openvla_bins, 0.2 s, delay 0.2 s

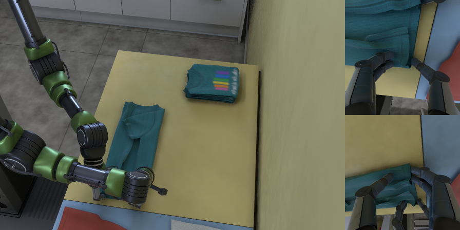R -110 270 1348, -13 54 83, -33 77 -55, 35, tips 0 -27 146, 12 25 146, -12 26 147. L -232 253 1362, 11 60 79, -16 80 -58, 35, tips 0 27 146, 12 -26 147, -12 -25 147. Base. Camera 1994, 0 -63 -77

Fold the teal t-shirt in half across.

128 128 127 127 129 128 73 128 128 128 128 129 129 128 128 128 128 128 129 128 128 128 71 128 128 128 128 128 128 128 128 128 128 128 128
